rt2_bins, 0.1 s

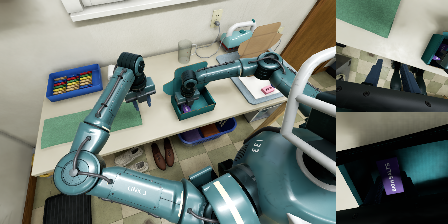R 477 55 26, 0 0 -100, -9 -100 0, 39. L 459 274 200, 1 -1 -100, -1 -100 1, 40. Base. Camera 86 320 705, 50 -21 -84, -41 -91 -2

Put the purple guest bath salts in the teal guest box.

0 128 128 127 128 128 128 176 128 128 128 128 128 128 162 128 128 128
